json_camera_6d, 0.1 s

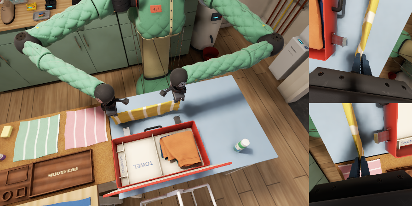R -216 57 970, 3 48 88, 23 85 -48, 6. L 121 -17 1000, 3 49 87, -23 -85 48, 4. Base. Camera 1836, -3 -49 -87
{"right": {"position": [-0.216, 0.057, 0.970], "rotation": [0.972, -0.219, 0.082, 0.231, 0.849, -0.476], "gripper": 0.006}, "left": {"position": [0.121, -0.017, 1.000], "rotation": [-0.974, 0.213, -0.082, -0.226, -0.848, 0.480], "gripper": 0.004}, "base": [0.000, 0.000, 0.000]}

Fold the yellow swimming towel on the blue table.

{"right": {"position": [-0.214, 0.068, 0.962], "rotation": [0.972, -0.218, 0.084, 0.231, 0.848, -0.477], "gripper": 0.007}, "left": {"position": [0.124, -0.007, 0.993], "rotation": [-0.974, 0.214, -0.081, -0.226, -0.848, 0.480], "gripper": 0.000}, "base": [0.000, 0.000, 0.000]}
